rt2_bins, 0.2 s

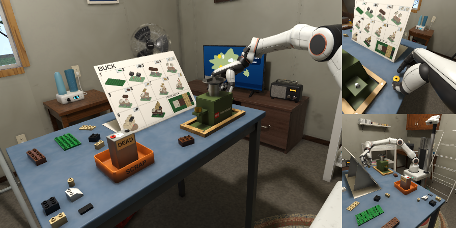R 716 -166 40, -12 48 -87, 97 26 1, 21, tips 21 37 176, 22 96 178, 9 61 105, -14 57 94, -30 56 84. Base. Camera 70 690 398, 71 -60 -37, -67 -74 -9

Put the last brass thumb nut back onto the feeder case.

0 127 130 120 128 128 128 215 128 128 128 128 128 128 128 128 128 128 128 128 128 128 128 128 128 128
